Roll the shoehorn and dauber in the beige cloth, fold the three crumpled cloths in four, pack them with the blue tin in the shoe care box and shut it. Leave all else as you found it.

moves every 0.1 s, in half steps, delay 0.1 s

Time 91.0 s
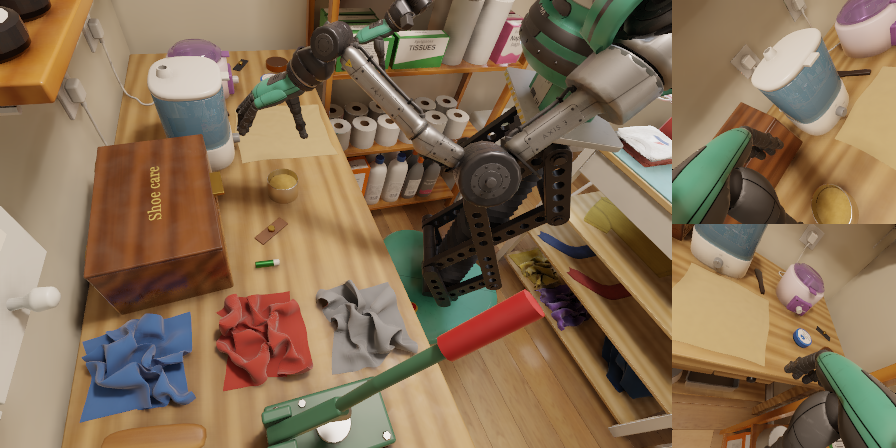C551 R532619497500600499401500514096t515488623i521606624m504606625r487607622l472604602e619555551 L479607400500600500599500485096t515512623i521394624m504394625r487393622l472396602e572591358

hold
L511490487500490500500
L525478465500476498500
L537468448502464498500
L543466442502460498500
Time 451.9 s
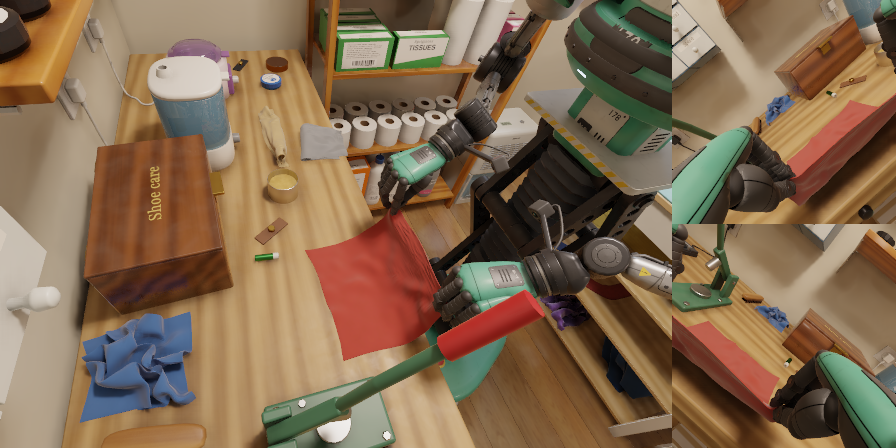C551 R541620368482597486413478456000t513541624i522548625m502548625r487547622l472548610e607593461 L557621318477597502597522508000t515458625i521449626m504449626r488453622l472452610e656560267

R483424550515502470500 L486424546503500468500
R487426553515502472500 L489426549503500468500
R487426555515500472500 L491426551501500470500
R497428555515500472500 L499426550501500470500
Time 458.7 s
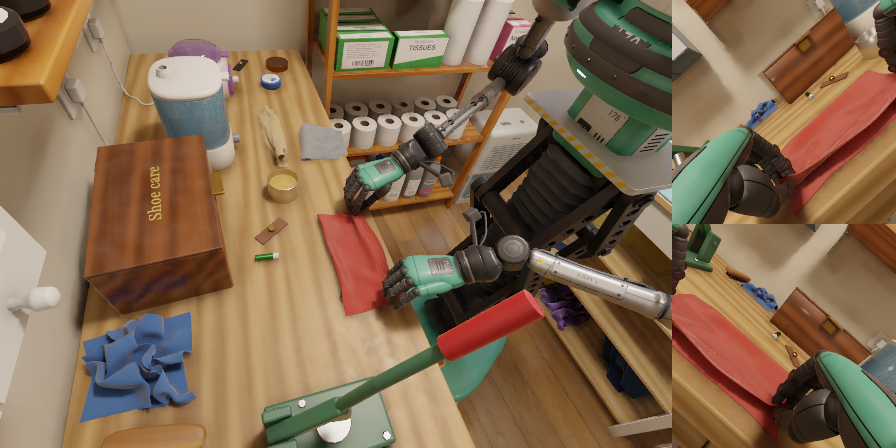C551 R527646383469594484416465458000t514540623i521554625m504554625r487554622l472557609e618593462 L543646333466594497594534508000t515459624i522445626m504446625r488445622l472444610e649584288

R506500503508500481500t501484500i499515499m500513500r500513500l500511500 L506500501502500480500t500515500i498487499m500487500r500489500l501491499
R506498501508500481500t500497501i500502501m500502501r500503500l501503500 L506500501502500480500t500502500i500498500m500498500r500498500l501498499
R506500503508500483500t499498500i500502501m500503500r500504500l501504500 L506500501502500482500t500502501i501498501m500497501r500497500l500494500
R506500501509500485500t499495500i500505501m500507500r500508500l501508500 L508500501500500484500t500505500i501494500m500494500r500493500l500491500e481490486
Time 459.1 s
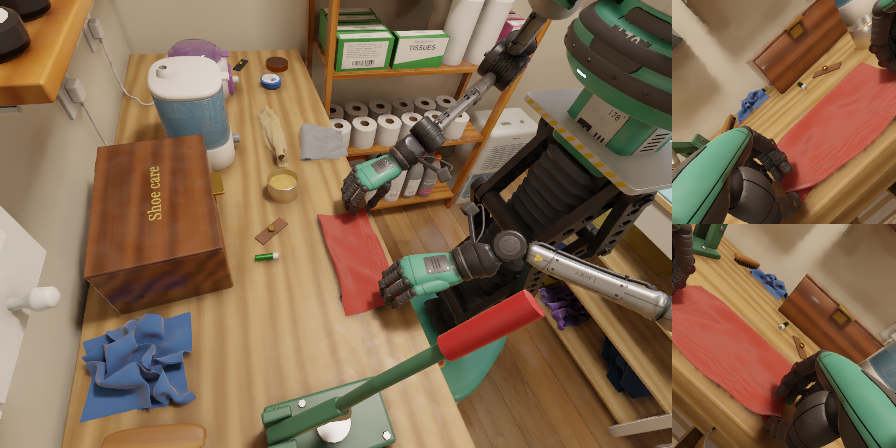C551 R529646384481598490413479456021t515528625i521565625m504564626r487564622l472565610e613592464 L545647333479598498597521508019t515471624i521436625m504437625r488437622l473436609e646583286

R506500503507500487500t500490500i500510500m500511500r500511500l501510500 L508500499500500484500t500511500i500489500m500488500r500490500l500488500e481490488
R508500503507500487500t500499500i500501500m500501500r500501500l500501500 L508500499500500484500t500501500i500499500m500499500r500499500l500499500
R515502509507500487500t500498500i500502500m500502500r500502500l500502500 L516502502503500486500t500502500i500498500m500498500r500497500l500498500
R521502512505500489500t500499500i500501500m500501500r500502500l500502500 L524500504501500490500t500502500i500498500m500498500r500497500l500498500
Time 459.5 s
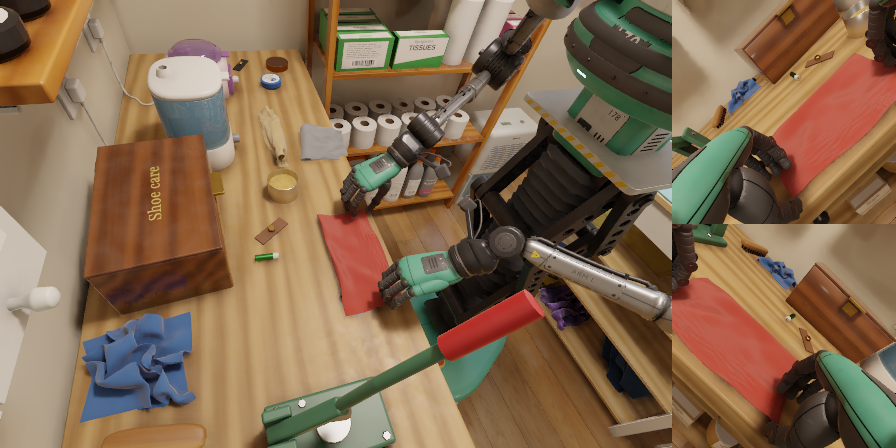C551 R531646384490599495411489456032t515523625i521570626m504570625r487570622l473572610e610592464 L547647333490599499599510508031t515476625i521430625m504430625r488431622l473428609e643581284

R525498514t500493500i500507500m500508500r500508500l500508500 L530500503t500508500i500492500m500492500r500491500l500492500
R523492512i500506500m500506500 L526492503
R515474507502500498500t500495500e500492518 L516474500500500498500
R500456500502498496500e481494514 L502456500502502496500
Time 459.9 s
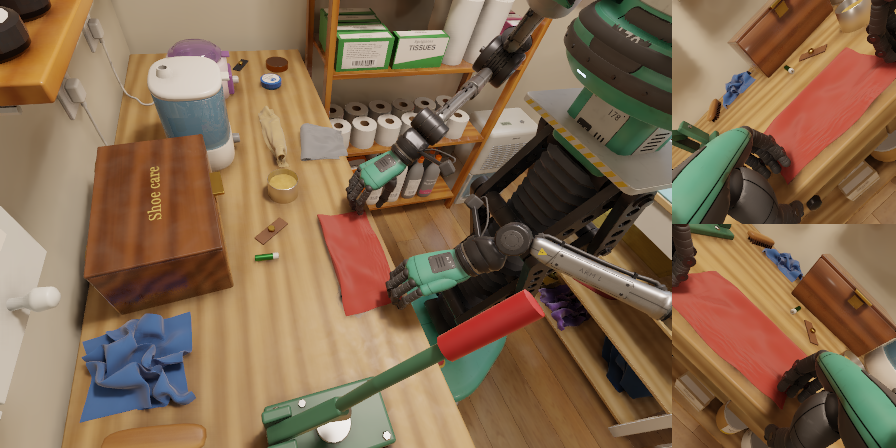C551 R535646387494600497411493455044t515518625i521576626m504577625r487577622l473579610e612591467 L553646334493600499599507508044t515483625i521423625m504423625r487423622l473421609e645580283

R474446484502486496500t500499500 L476446504502514496500l500499500
R453448468502474498500 L457448508500528496500
R438448460502466498500 L443448510500534496500
R442452459502466498500 L445452509500534496500
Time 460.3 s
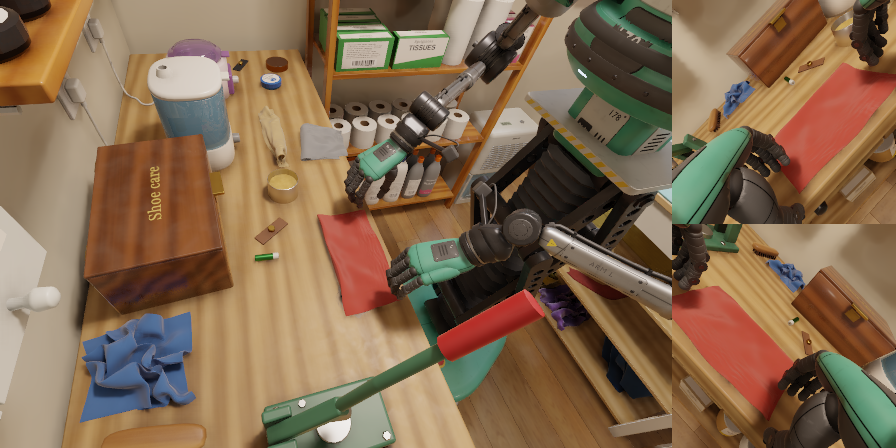C551 R530636383496600498416495445046t515516624i521577626m504577625r487578622l473580610e600590466 L548636335496600500600504496046t515484625i521423625m504423625r487422622l473420609e638576279

R461466474500478498500 L464466505500522498500
hold
hold
hold
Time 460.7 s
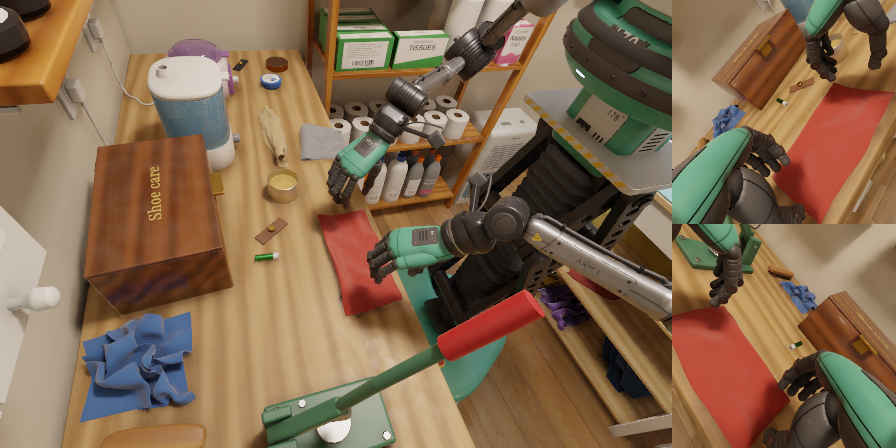C551 R523630379498600498424497435046t515516624i521577626m504577625r487578622l473580610e592588465 L541631335497600500599503483046t515484625i521423625m504423625r487422622l473420609e634575278

R500500500500500500500
R498500500
L498500500
hold
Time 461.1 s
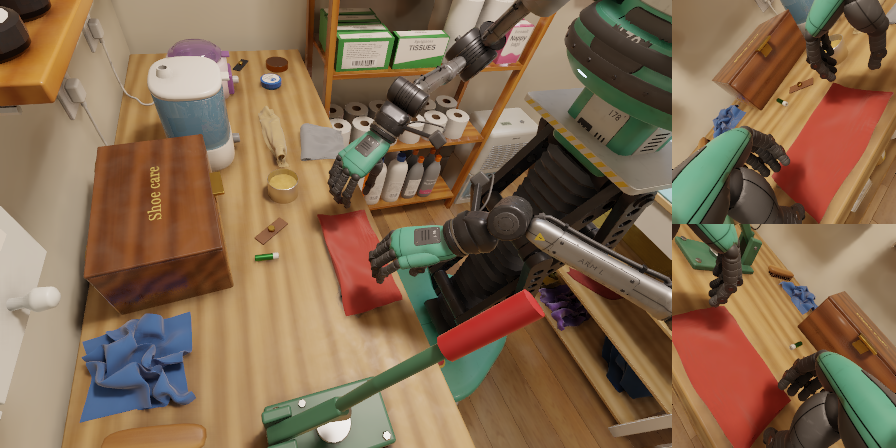C551 R523630379498600498424497435046t515516624i521577626m504577625r487578622l473580610e592588465 L542631335497600500599503484046t515484625i521423625m504423625r487422622l473420609e634575278

R500500498500498500500 L500500502500502500500
R495502492500488500500 L501502508498512502500
R489504485500476500500 L500504516496524502500
R482504482500468500500 L496504520496532502500
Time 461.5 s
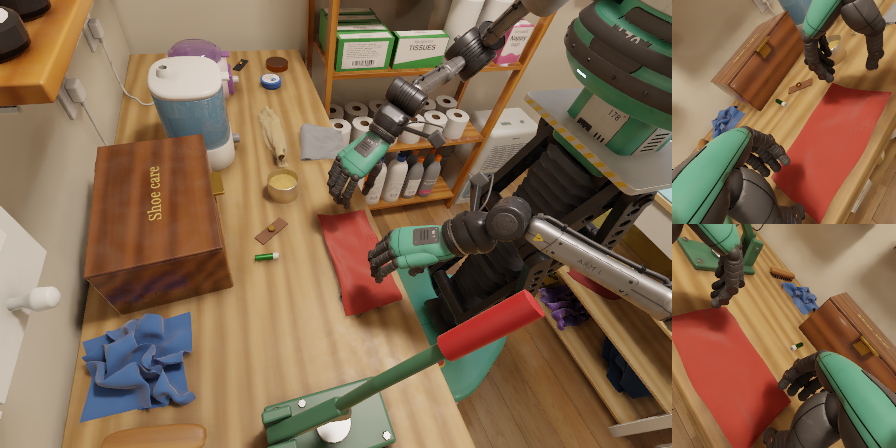C551 R523630378498600497428497431046t515516624i521577626m504577625r487578622l473580610e589587464 L542631336496600499598504479046t515484625i521423625m504423625r487422622l473420609e633574277

R480504480500466500500 L496504520496534502500
R482504482500466500500 L496506518494532503500
R484504481498466500500 L498506520494532503500
R486504481498468500500 L498504520494532503500
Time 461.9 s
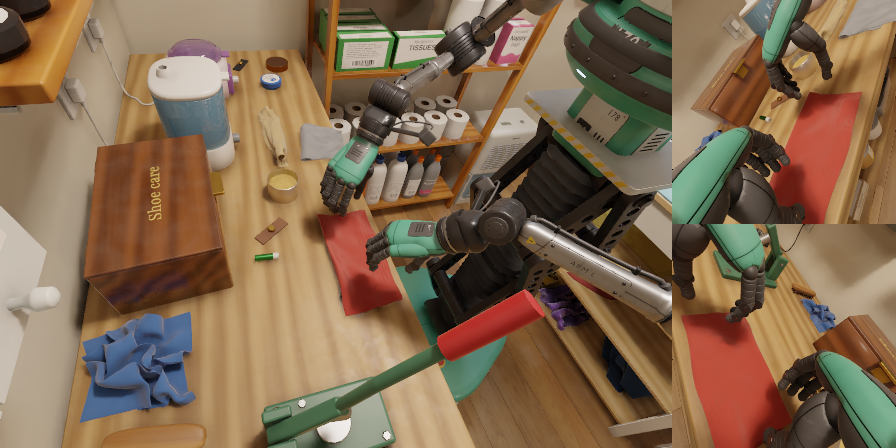C551 R519631374498600497446497416046t515516624i521577626m504577625r487578622l473580610e581585463 L541632340494600497590504457046t515484625i521423625m504423625r487422622l473420609e629572277

R484504481500468500500 L500504520494534503500
R484504479500468500500 L498504520494534503500
R484504479500466500500 L498506520496532502500
R489510473500466498500 L496508522498532502500
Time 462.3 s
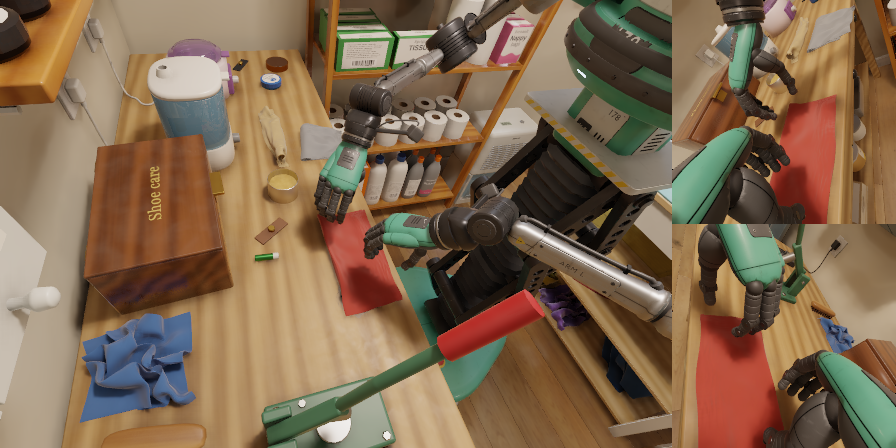C551 R516632370499600497466496406046t515516624i521577626m504577625r487578622l473580610e574582459 L540633344491599494578504437046t515484625i521423625m504423625r487422622l473420609e625571276

R497514468500468498500 L496514524498532502500e470488501
R501516466500468498500 L497516526498532502500
R501516468500468498500 L496516524498532504500
R501516466500468498500 L497516526498532504500
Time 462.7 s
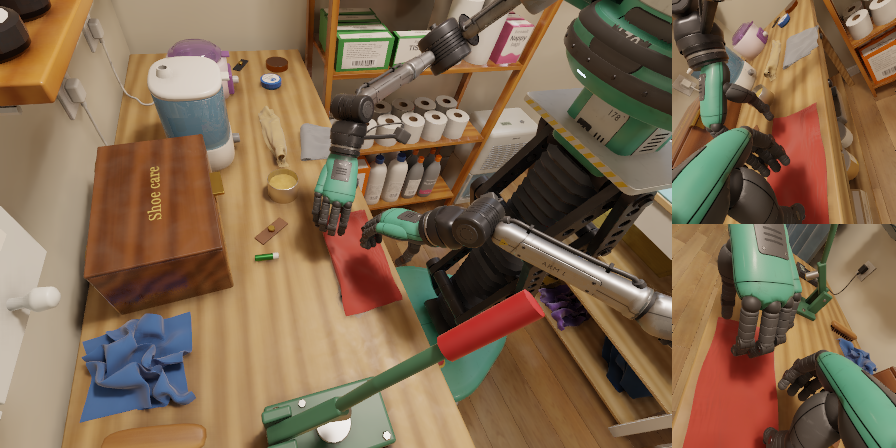C551 R515635363501600497488497401046t515516624i521577626m504577625r487578622l473580610e569581451 L539636349488599495562504421046t515484625i521423625m504423625r487422622l473420609e619569277

R499516466500468498500 L496516524498530504500
R499516466500468498500 L497518526498532502500
R499516468502468498500 L496518524498532502500
R501516466502468498500 L494516525498532504500
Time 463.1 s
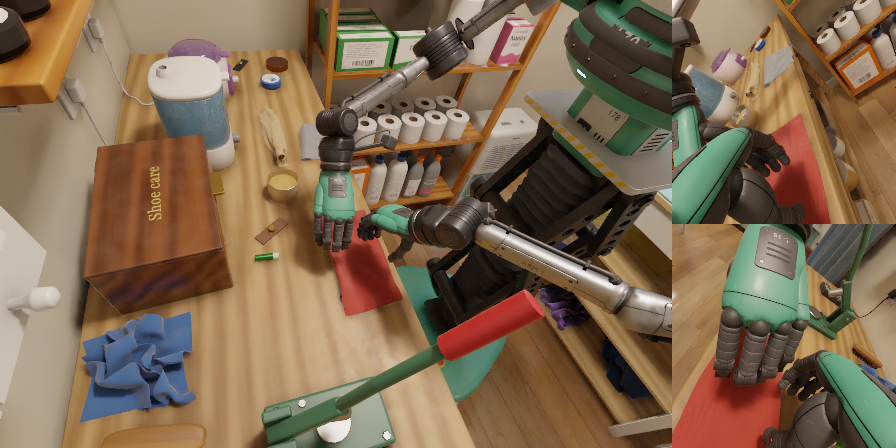C551 R515639357503600497510497401046t515516624i521577626m504577625r487578622l473580610e564578440 L539640354485599497543504410046t515484625i521423625m504423625r487422622l473420609e613569280

R501518468500470498500 L496518524498530504500
R500530480500482500500 L498530516500520502500
R501542492500492500500 L501544506
R500540500 L502542500
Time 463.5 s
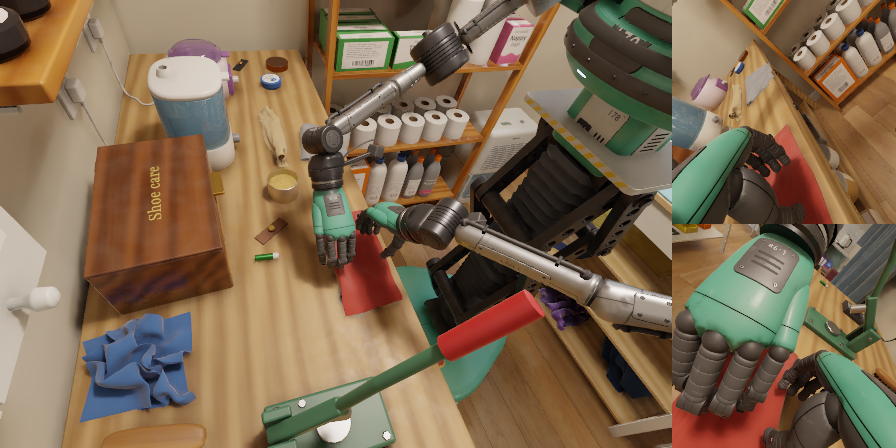C551 R515644351504600498527497404046t515516624i521577626m504577625r487578622l473580610e562576429 L538645358482598499527504404046t515484625i521423625m504423625r487422622l473420609e610570284

R500528500 L502530500
R500514502 L500516500
hold
R500506502 L500508498
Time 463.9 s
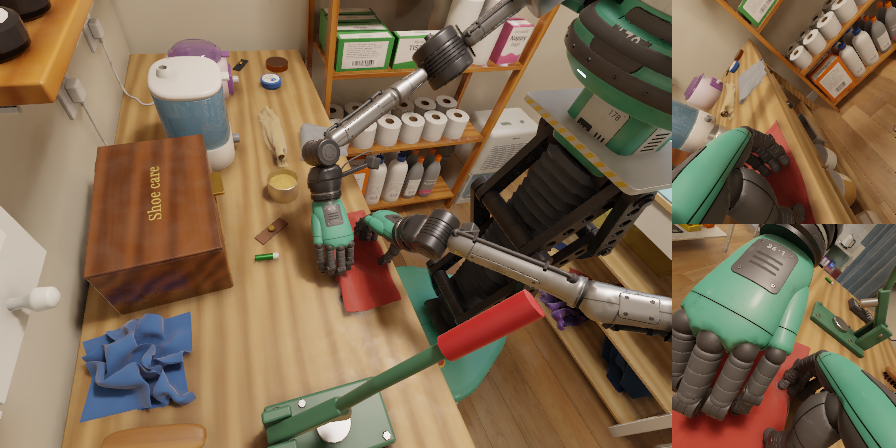C551 R516648351504600498527497404047t514516624i521577626m504577625r487578622l473580610e562576427 L538649359482598499527504404046t514484624i521423625m504423625r487422622l473420609e610571285

Lt501499500
Rt501501500
Rt501501500 Lt501499500
hold
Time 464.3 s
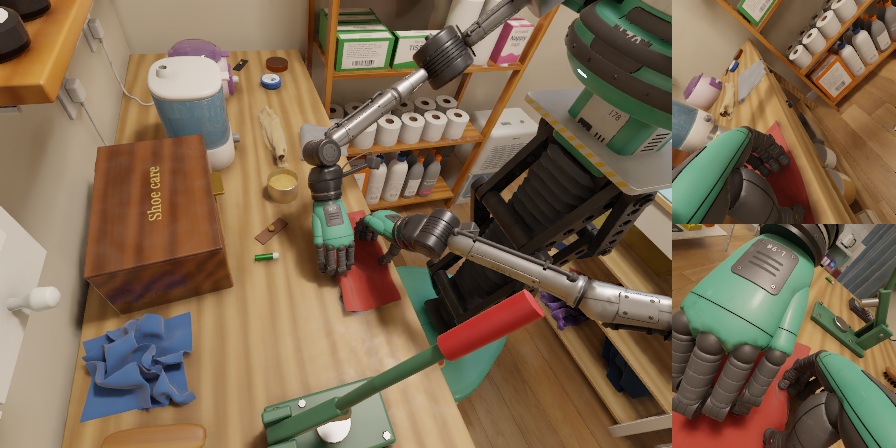C551 R515648351504600498527497404047t515516624i521577626m504577625r487578622l473580610e562576427 L538649359482598499527503404046t515484624i521423625m504423625r487422622l473420609e610571285

Rt501504500i500498500m500499500r500495500l500497499 Lt501496500i500502500m500501500r500505500l500505500
Rt501512498i500494499m500497499r500493500l500494499 Lt501487498i500506499m500504499r500506500l500506500
Rt502520496i500490498m500495498 Lt502478496i499511499m500506499
Rt502520496i500490498m500494499r500496500l500496500 Lt502477495i499511498m500507498r500504500l500503500
Rt501510498i500494499r500497500l500496500 Lt502488498i500507499m500505499r500504500l500504500
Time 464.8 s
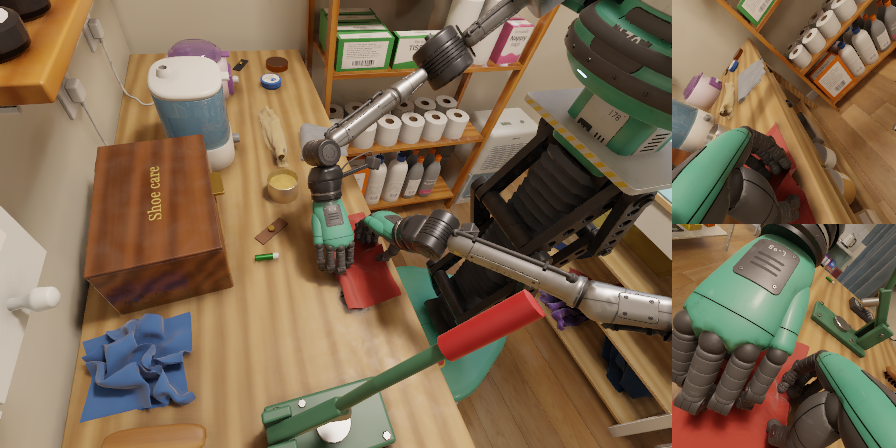C551 R515649351504600498527497404023t516532621i521568624m504573624r487571622l473574609e562576427 L538650359482598499527504404021t516466621i520432624m504428624r488428622l473426609e610572285

Rt500500501i500498500m500497501r500496500l500495500 Lt500499501m500504500r500506500l500506500
R500502502t499495502i500500501m500498501r500496500l500495500 Lt500506503i501501501r500506500l500506500
Rt499494502i500501501r500496500 Lt499507502i500500501l500505500
Rr500498500 Lt500506502i500499501m500500501l500502500
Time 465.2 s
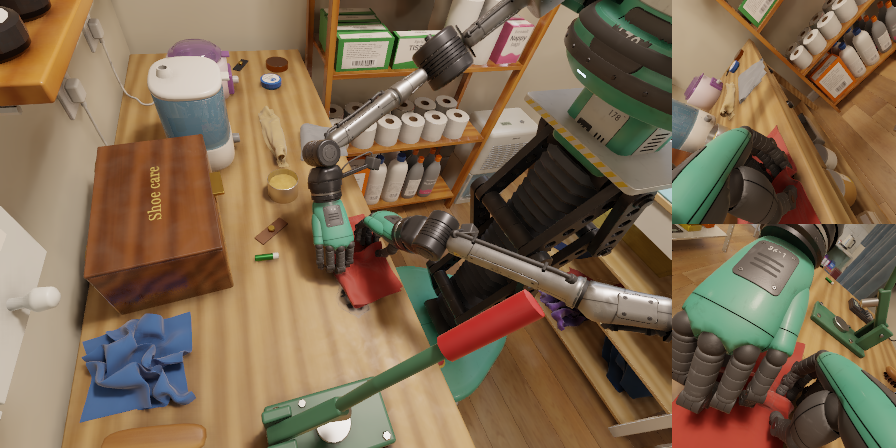C551 R515649351504600498527497404021t516532622i521566624m504570625r487566622l472568609e562576427 L537649359482598500527504404017t516465622i521435624m504432624r488435622l472433609e610572285

Rt499493502i500503501m500501501r500502500l500503500 Lt500508502i500496501m500498501r500497500l500497500
Rt499491502i500505501m500502501r500506500l500506500 Lt500511502i500494501m500496501r500493500l500493500
Rt499491502i500505501r500507500l500507500 Lt500511502i500493501r500492500l500492500
Rt499491501i500505500m500503500 Lt500512501i500494500m500497500
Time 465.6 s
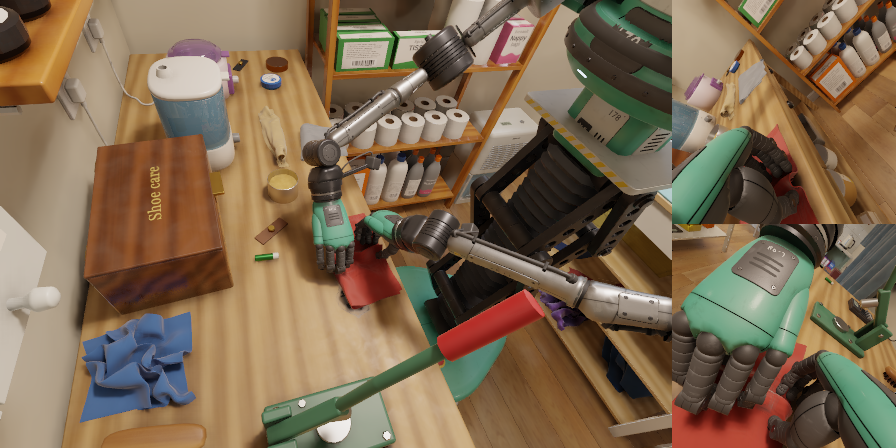C551 R515649351504600498527497404029t515527624i521570626m504571625r487571622l473573609e562576427 L538649359482598499527504404027t515472623i521430625m504429625r488429622l472427609e610572285

Rt500491501i500503500 Lt501511501i500495500
Rt500491501i500501500 Lt501510501
Rt500492501 Lt502509501i501498501
Rt500501500i500499500r500496500l500495500 Lt501503501i500500501r500503500l500503500
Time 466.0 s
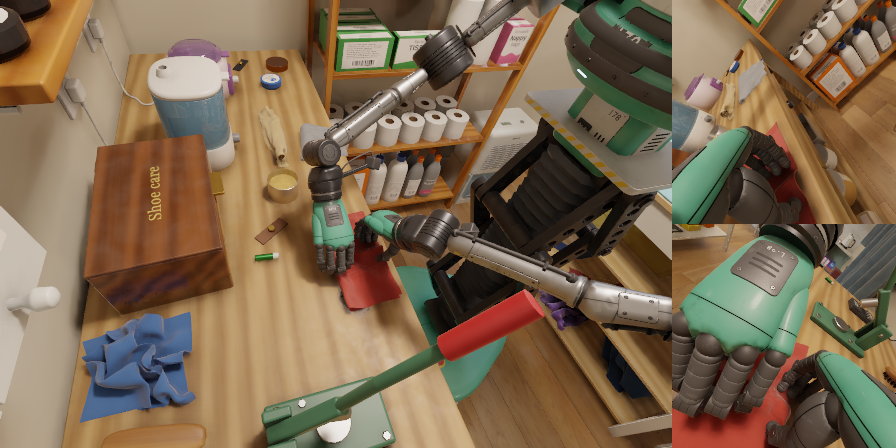C551 R515648351504600498527497404036t515522624i521573626m504573625r487573622l473575609e562576427 L538649359482598499527504404037t514478624i521426625m504427625r487427622l472425609e610571285

Rt500510498i500495499m500498499r500495500 Lt502491499i500504499m500502499r500505500l500505500
Rt501518496i500491498m500496499 Lt503480496i500510498m500505499
Rt502521495i500490498m500495499 Lt504472492i500514497m500507498
Rt502521493i500489497m500494499r500498500l500498500 Lt503477492i500512497m500507498r500502500l500502500
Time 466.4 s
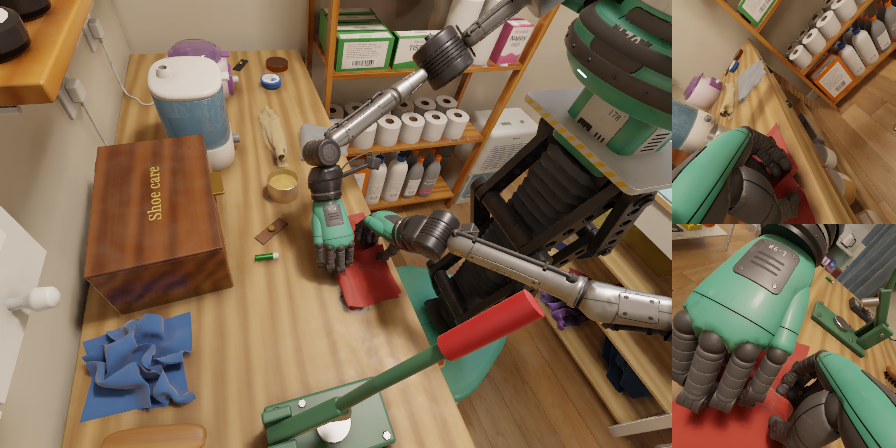C551 R515649351504600498527497404016t516537621i521565624m504570624r487568622l472570609e562576427 L538650359482598499527504404013t516462621i521434624m504432624r488432622l472430609e610572285

Rt501513495m500494499r500497500l500497500 Lt501487496i500509498m500506499r500504500l500504500
Rt500506499i500494499r500496500l500496500 Lt500499501i500504500r500505500l500505500
Rt499500501i500497500m500498501 Lt500504503i500502500m500501501
Rt499500501i500497500m500498501r500497500l500497500 Lm500502501r500504500l500504500
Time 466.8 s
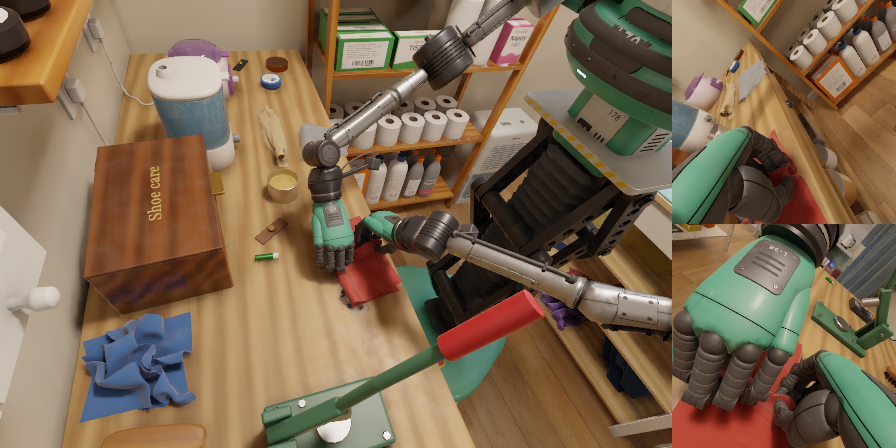C551 R515649351504600498527497404003t517545619i521561624m504565623r487564622l472566609e562576427 L537650359482598500527504404003t516456620i521438624m504437623r488436622l472434609e610572285

Rt499498501r500497500l500497500 Lt499504502i500501500m500501501r500503500l500503500
Rt500504499i500495499m500497500r500497500l500497500 Lt500498500i500504500m500503500r500503500l500503500
Rt500503499l500497500
Rt501511496i499492498m500495499r500498500 Lt501489496i500507498m500504499r500502500l500502500
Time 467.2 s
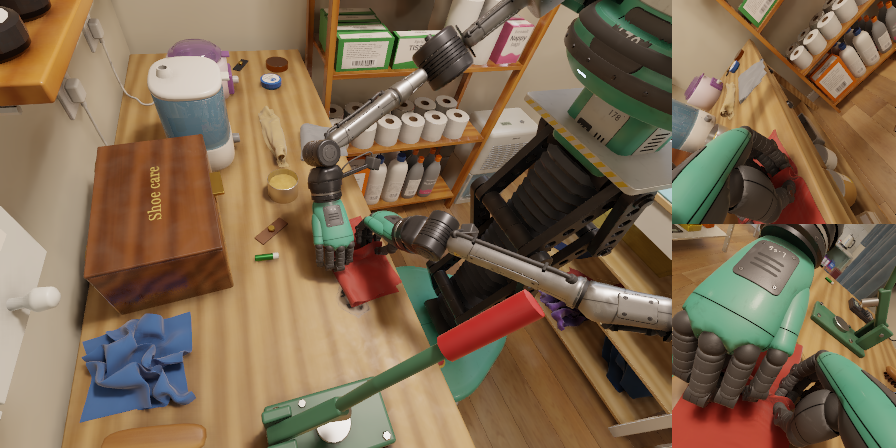C551 R515649351504600498527497404003t517544620i521560624m504563624r487561622l472563609e562576427 L538649359482598500527505404003t516458621i521439624m504439624r488440622l472438609e610572285

Rt501513494i499490497m500495498 Lt501487494i499509497m500505498r500502500l500502500
Rt501514494i499490497m500495498r500498500l500499500 Lt502485493i499511496m500505498
Ri500489496m501494498l500498500 Lt502485494m500505499r500502500
Rt501514494i500488496r500498500 Lt502486494l500501500
Li500512497
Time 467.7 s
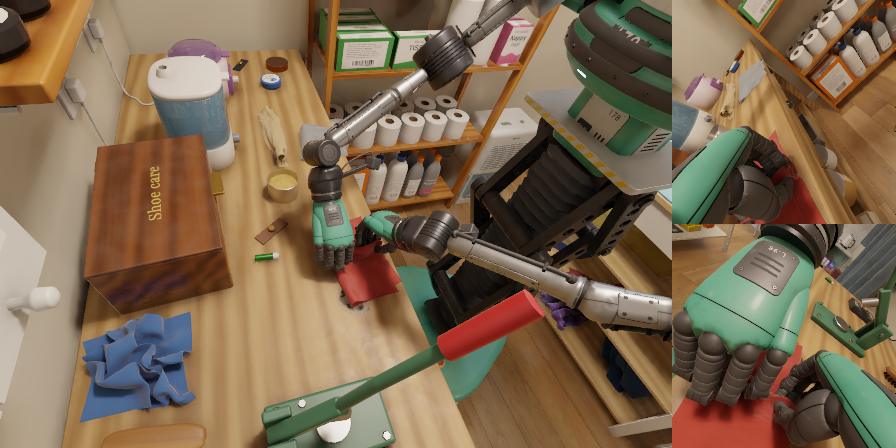C551 R516649351504600498527497404000t517545620i521560624m504561624r487559622l472561609e562576427 L538650359482598500527504404000t516454620i520440624m504442624r488442622l472440609e610572285

Rt501515493m500494498l500499500 Lt502485493m501506498r500501500l500502500
Ri499487496r500499500 Li500513496r500501500
Lt502484493r500502500l500502500
Rm500494498r500499500l500499500 Li500513496m500506498
Rt501516493i499487495m500493498r500499500
Rl500499500 Lt502483492i499514495r500501500l500501500
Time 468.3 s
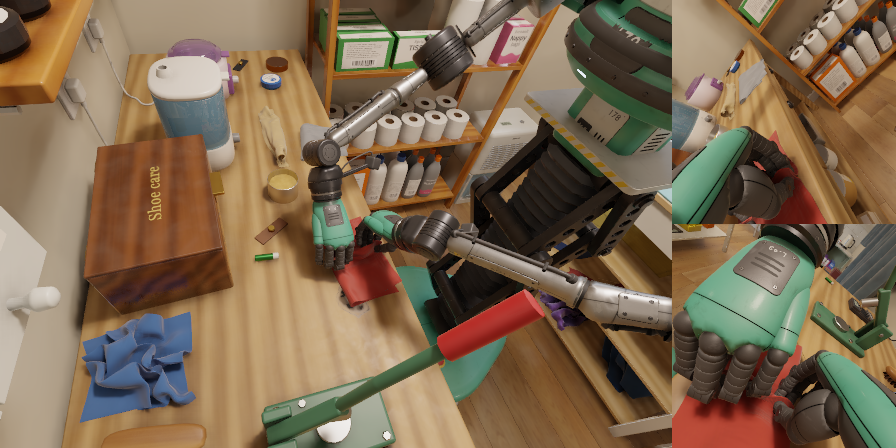C551 R516649351504600498527497404000t517545621i521560625m504560625r487556622l472559609e562576427 L537649359482598500527505404000t517454621i521440625m504443625r488445622l472443609e610572285

Ri499486495r500499500l500499500 Lm501507498r500502500l500502500
Rt501517492 Li499515495
Rr500499500l500499500
Rm501493497 Lt502482492m500507497
Lt502481491l500501500
R498498500 L502500498i499515494r500501500
R498488502 L502490498
R498476502 L502476498
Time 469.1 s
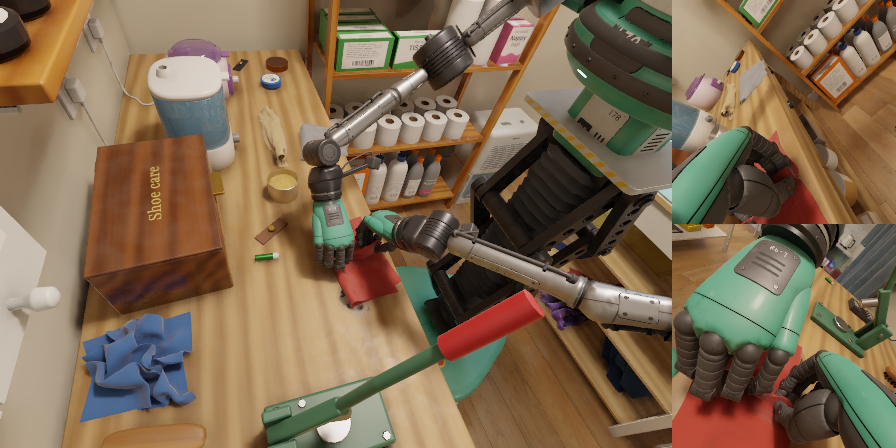C551 R516648351504600498527497404000t517546621i521560625m505560625r487555622l472557609e562576428 L538649359482598499527504404000t517454621i522440625m504444625r488447622l472445609e610571285

R498464502 L502464500
R498452502 L502452500498500500500
R498444504498500500500 L502444500
R500434502498502502500 L502434500498500502500
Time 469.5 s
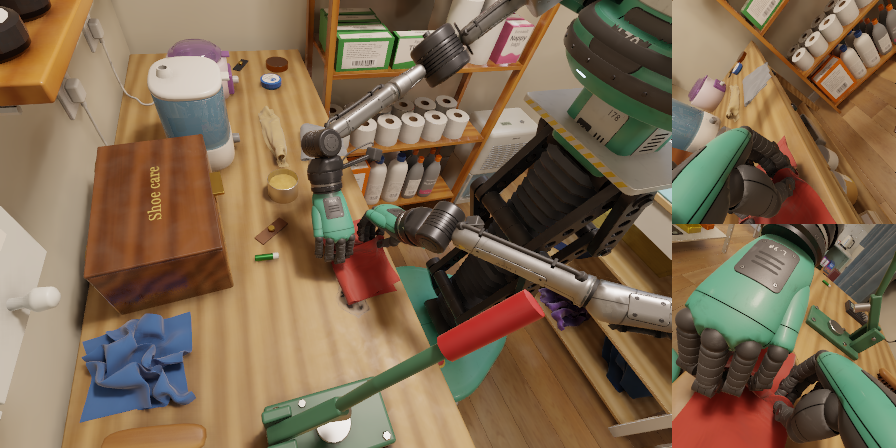C551 R515641352504600498527497404000t517546621i521560625m505560625r487555622l472557609e561576432 L538641358482598499527504404000t517454621i522440625m504444625r488447622l472446609e610568282

R502430502498502502500i499485495 L502430500
R504428502498500504500 L504428502498500504500
R506432501496500504500l500499500 L506432503496500504500
R505440506488500501500i500485494m500493497r500499500e497496534 L507440507488500501500e485474491
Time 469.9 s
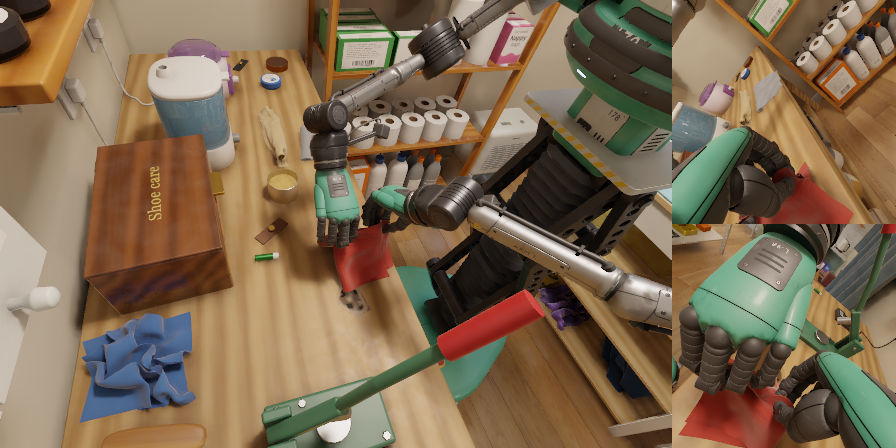C551 R516627352502600497527496404000t517545621i520560625m505560625r487555622l472557609e561575439 L538628358480598498527503404000t517454621i522440625m504444625r488447622l472446609e611564278

R505450512478500498500 L505448514478500498500
R502468516474500497500 L504466518476500496500
R502486518475500494500 L502482518478500496500
R502494516477500494500 L501492514480500496500
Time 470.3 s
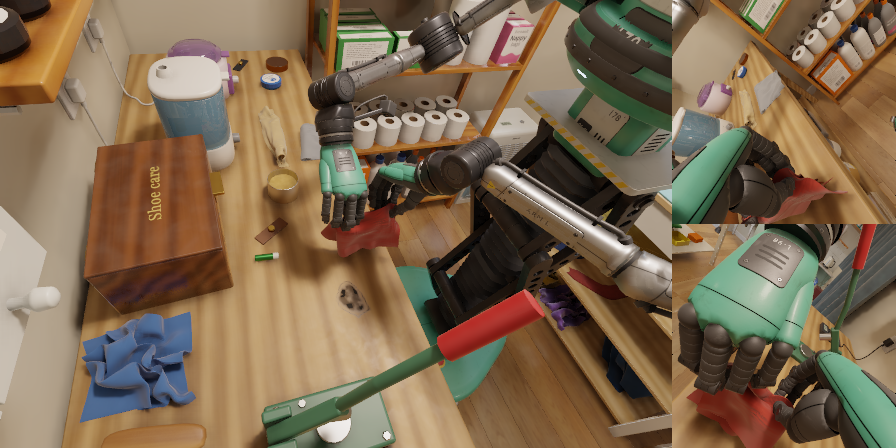C551 R516618354502598483527483405000t517545621i521560625m504560625r487554622l472556609e563577445 L539619360481597484527490404000t517454622i522440625m504444625r488447622l472446609e605561280

R501496514478500496500 L501494514480500496500
R501500514478502496500 L501498514480500496500
R504502516480502496500 L502502516480500496500
R504504516480500496500 L502502518482500496500
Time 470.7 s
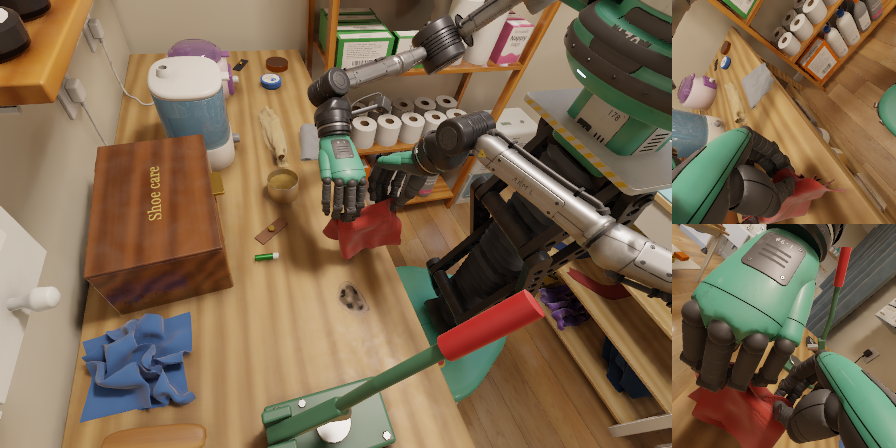C551 R517617357505595468525468409000t517545621i521560625m504560625r487554622l472556609e567580449 L539618362483594471526476407000t517454622i522441625m504444625r488447622l472446609e598560285

R502504516478500496500 L502504518479500494500
R502510518473500493500 L502506520473500493500
R502512522467500491500 L500510524467500491500
R502514522463500489500 L500510526463500489500m500507497
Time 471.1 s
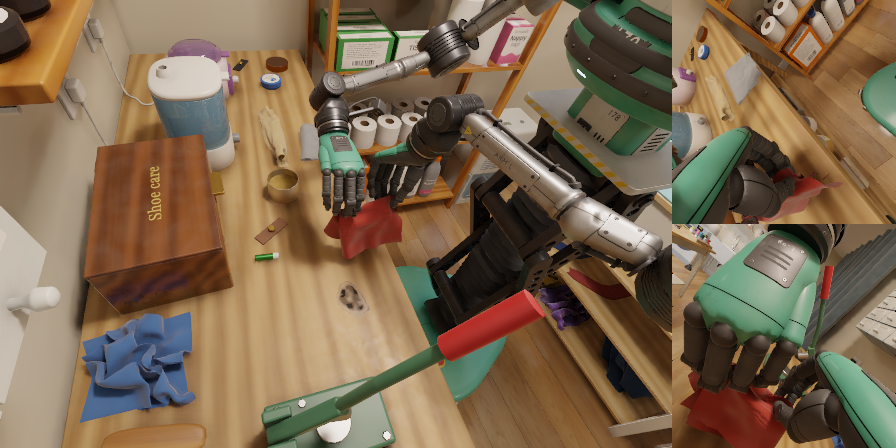C551 R517618360508588452524452416000t517546621i521560625m504560625r487554622l472556609e572583451 L540619365488589456525460412000t517455622i522441625m504444625r488447622l472446609e590560295

R500512520463500489500 L500510522463500489500
R499508514475500492500 L501506514475500494500
Lm501506497
hold
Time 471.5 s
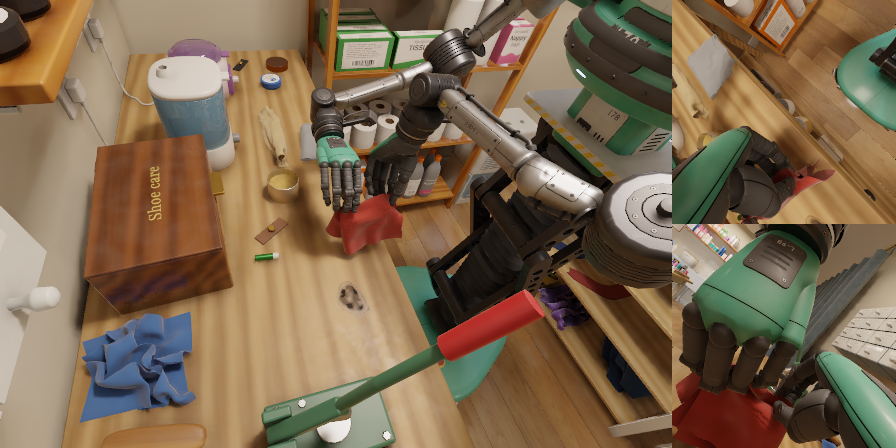C551 R517620363513575435520434428000t517546621i521560625m504560625r487554622l472556609e574585449 L540620369492578438522441422000t517455622i522441625m503445625r488447622l472446609e584559305

hold
hold
L500500502
hold
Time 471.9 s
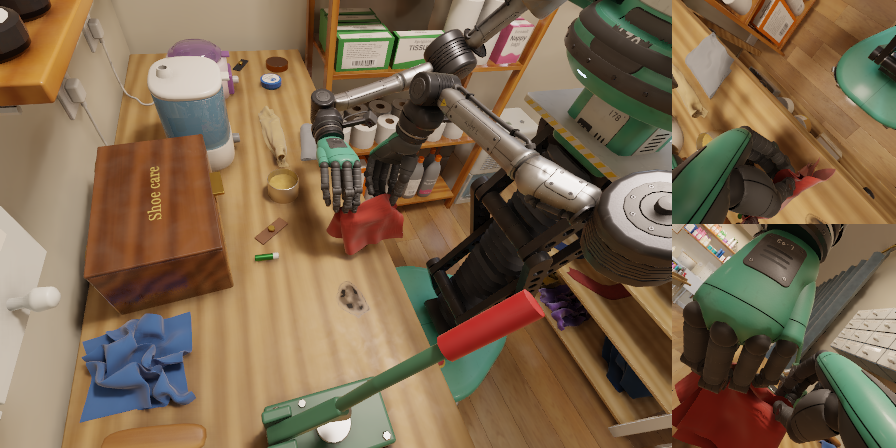C551 R517620362513575435520434428000t517546621i521560625m504560625r487554622l472556609e574585449 L540620368492578438522441422000t517455622i522441625m504445625r488447622l472446609e584559304

hold
hold
hold
hold
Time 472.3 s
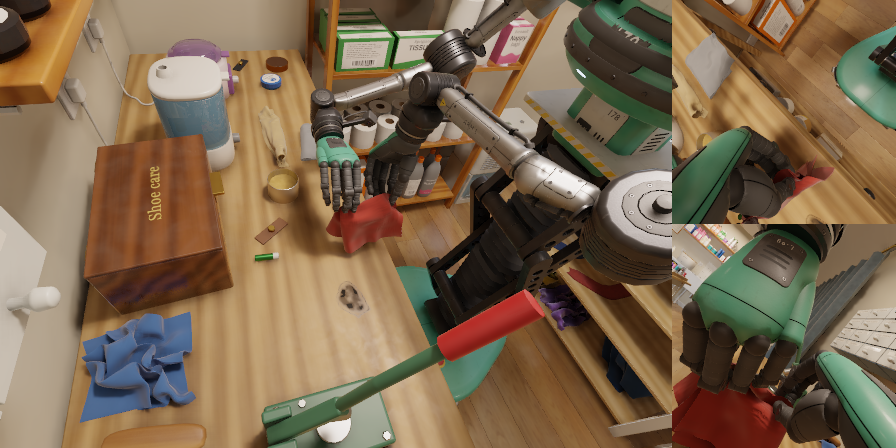C551 R517620363513575435520434427000t517546621i521560625m504560625r487554622l472556609e574585449 L540621369492578439522441422000t517455622i522441625m504445625r488447622l472446609e584559305

hold
hold
hold
hold
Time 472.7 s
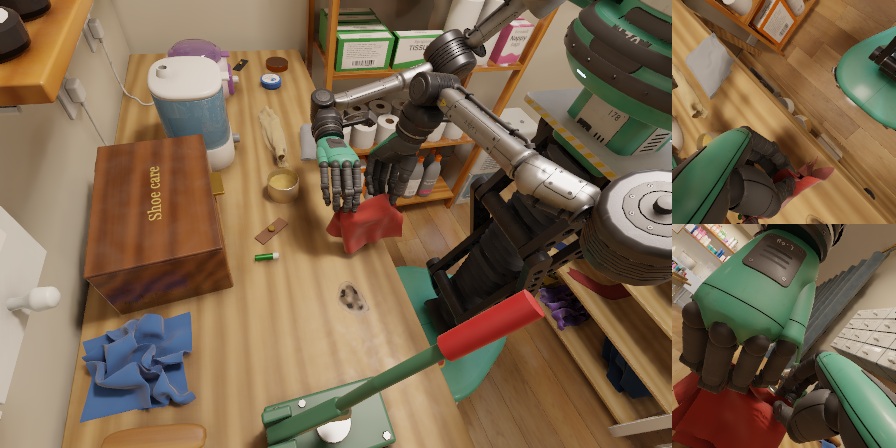C551 R517620363513575435520434427000t517546621i521560625m504560625r487554622l472556609e574585449 L540621369492578439522441422000t517455622i522441625m504445625r488447622l472446609e584559305

R496508516500502502500 L496508516
R491518533 L491518535
R489524549498502504500 L487524551
R485524558498502504500 L485522558498502502500
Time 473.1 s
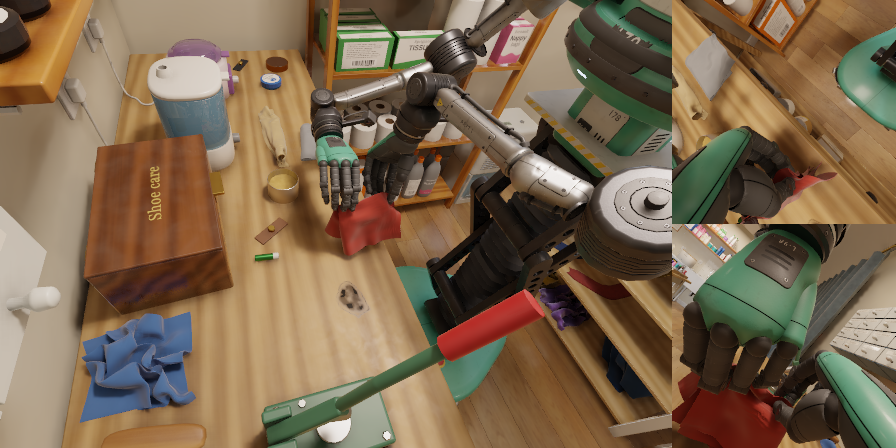C551 R516622367511575435520435427000t517546621i521560625m504560625r487554622l472556609e575585450 L539623373492578439522441422000t517455622i522441625m504445625r488448622l472446609e583560311

R484524564502502504500 L484522564502502504500
R482524568508502503500 L484524568509502505500
R483528572516500504500 L483528572519502506500
R479530574525500506500 L481532574525502508500
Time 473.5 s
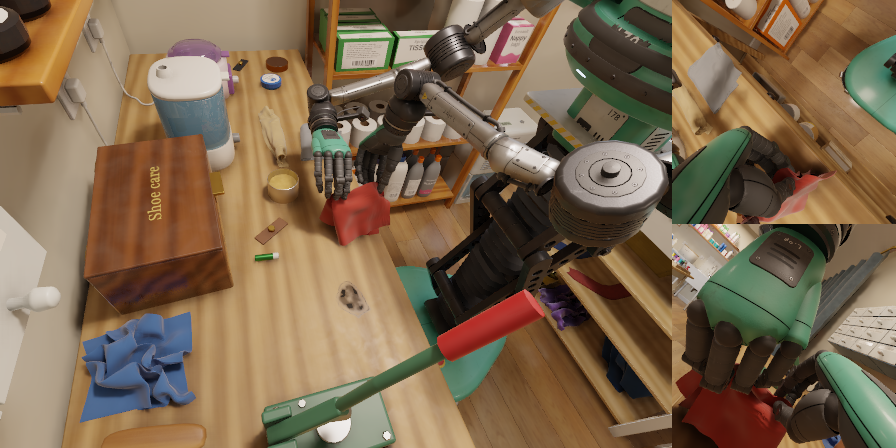C551 R513627380508578437521437425000t517546621i521560625m504560625r487554622l472556609e575583455 L535628386490580441523444420000t517455622i522441625m504445625r488448622l472446609e582563322

R477532577531500509500 L479534576531500509500e507516533
R477534577533500509500 L477536575533500511500
R481536572535500509500 L479536572535500511500
R482536568535500509500e489478531 L482538568535500511500
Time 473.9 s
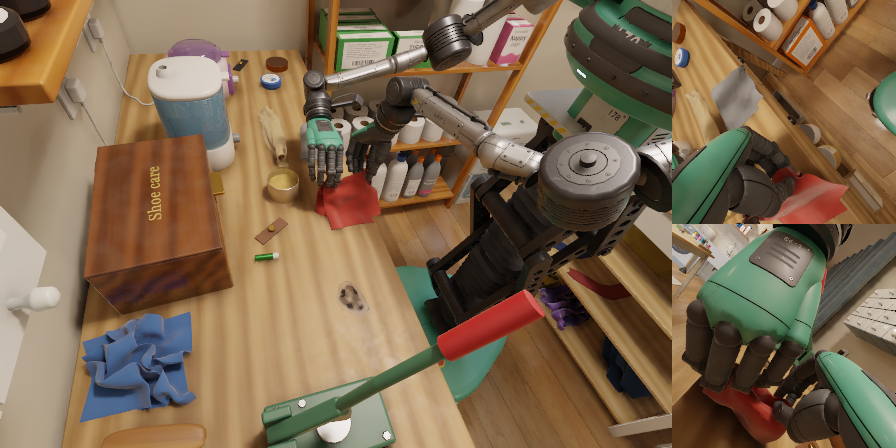C551 R508635396504589455524455414000t517545621i521560625m504560625r487554622l472556609e573580461 L531635401485590458525462411000t517455622i522441625m504445625r488447622l472446609e584566329

R482534564533500511500 L484536564537500511500
R482532562529500509500 L484534560535500511500
R483530556525500508500 L483532554533500511500
R485526552521500506500t501518491 L487528549531500511500
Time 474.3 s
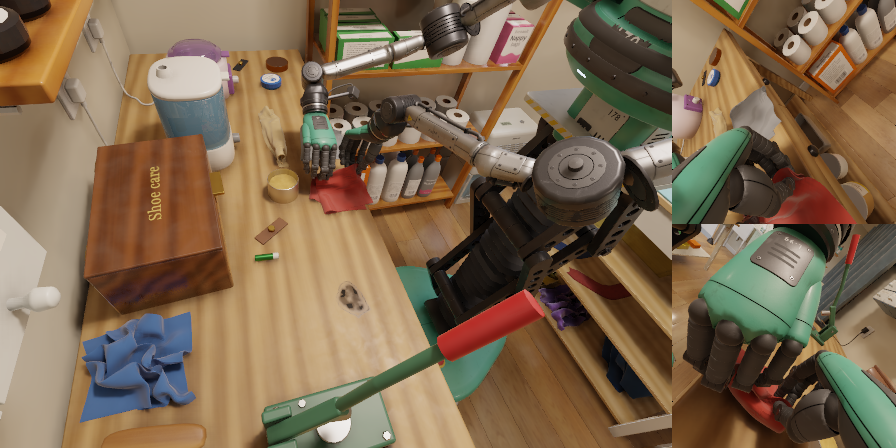C551 R505642409498597475526476406000t517545621i521560625m504559625r487554622l472556609e571576466 L527643415479596480527486405000t517454622i522441625m504445625r488447622l472446609e587571334

R488522543515500505500 L488524541527500507500t502481491i498516494
R491518533508500503500 L491518531519500506500
R496510518 L496510518510500503500
R499504506502500500500 L499504506r500501500l500501500
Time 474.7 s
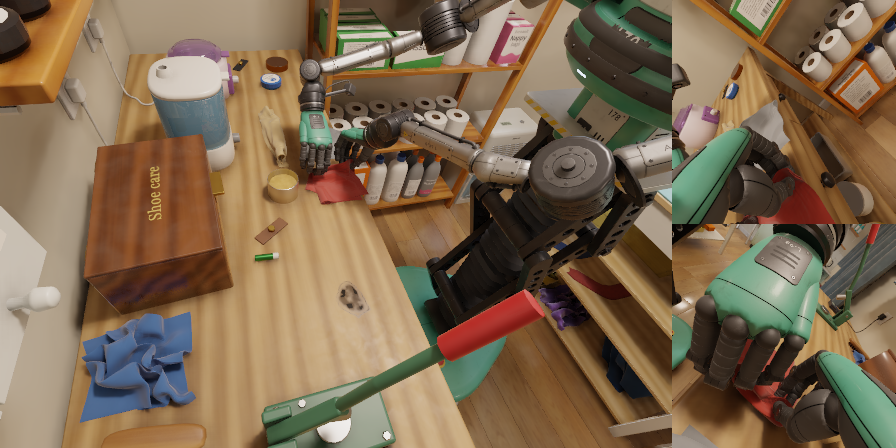C551 R502646418495599483527485405000t517545621i521560625m504560625r487554622l472556609e570575466 L525647423475597495527502404000t516454622i521440626m504445625r488447622l472446609e590573339

R500502500
hold
Lm501507497
R500502500504500502500t501515493i499486495m500494498r500501500l500501500 L500500502t502483492i499515495m501506497r500499500l500499500
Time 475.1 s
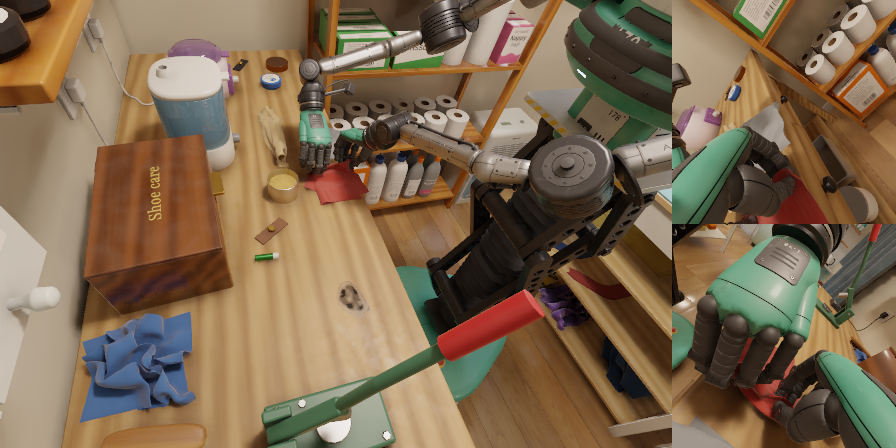C551 R502646418495599484527486405000t517545621i521560625m504560625r487554622l472556609e570575466 L525647424475597496527503404000t516454622i521440626m504445625r488448622l472446609e590573339

R500502504508500503500t499504498i499493497m500497499r500504500l500504500 L499500506502500502500t500495497i499508497m500501498r500495500l500495500
R499500506512500503500t498491502i500500499m500501500r500507500l500507500 L499498508t499509502i499500499m500495500r500492499l501493500
R499500508514500503500t498486503i500503500m500503500r500507500l500507500 L499498508502500502500t499514503i499497500m500493501r500492499l500492500
R497498506512500503500t498484503i500505500m500505500r500507500l500507500 L497498508502500500500t499515503i500497500m500494501r500494500l500493500
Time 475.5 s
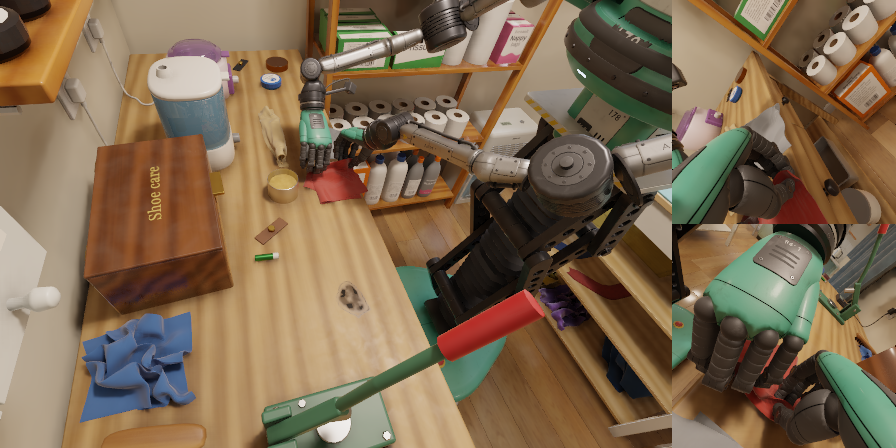C551 R502646419493599491527493404007t516538623i521560625m504561625r487560622l472563609e570575468 L524647425474596497527504404005t516461623i521440625m504441625r488441621l473440609e590573340

R499500506t499482502i500510501m500509501r500509500l500509500 L497500508t499515501i500492500m500491500r500491500l500492500
R499500508t500490501 L497498508i500492500m500492500r500491500l500491500
R499502510t500496500i500505500m500504500r500505500 L499498508t500506500r500493500l500493500
R496502516t500499500i500502500m500502500r500503500l500503500 L498494504t500501500i500498500m500499500r500498500l500497500
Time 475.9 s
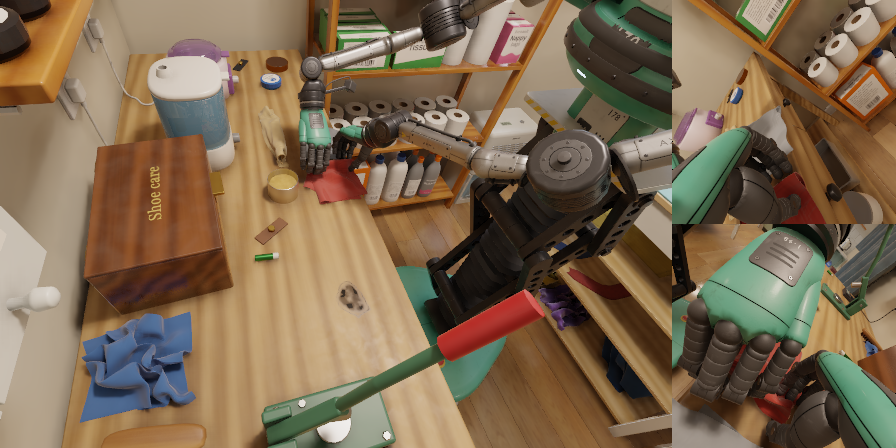C551 R501646421493600494527496404031t515523625i521569625m504569626r487569622l472571609e570574468 L524647427474597498527505404028t515475624i521432625m504431625r487431621l472430609e590573342

R492502525 L498486502t500502500i500498500m500498500r500498500l500497500
R491494529i500502500m500502500r500502500l500502500 L502472496t500502500i500498500m500498500r500497500l500497500
R492476525 L505462489
R492454525t500496500i500504500m500504500r500504500l500504500 L512454479t500505500i500496500m500496500r500496500l500496500
